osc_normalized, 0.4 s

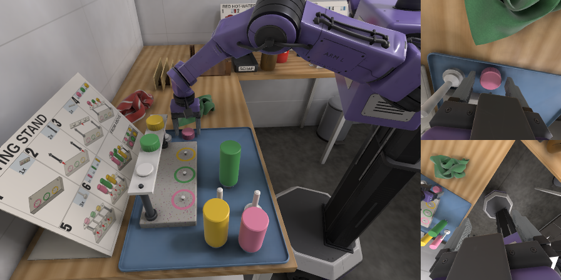R 395 -117 380, 0 0 -100, -41 -91 0, 94. L 602 172 31, 0 0 -100, -93 -36 0, 68. Camera 317 741 529, 25 -71 -66, -95 -32 -1

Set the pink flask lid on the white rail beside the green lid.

[0.000, 0.000, 0.000, 0.000, 0.000, 0.000, -1.00, 0.001, 0.000, -0.011, -0.004, -0.005, -0.001, -0.44]
